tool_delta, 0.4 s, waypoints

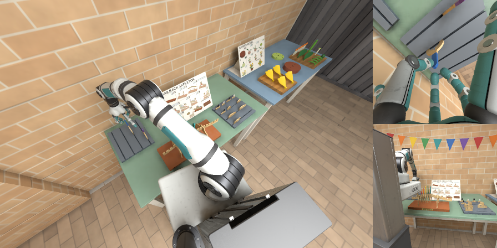R -424 739 542, 0 100 0, -79 0 -61, 20, tips 0 -18 147, 113 -36 129, 11 15 146, -11 14 147, -112 -37 130. Base. Camera 913, 0 83 56, 100 0 0

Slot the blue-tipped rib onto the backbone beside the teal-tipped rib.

R500500515500500501486t500508500i499500500m496495500r505494500l501500501 B500500500
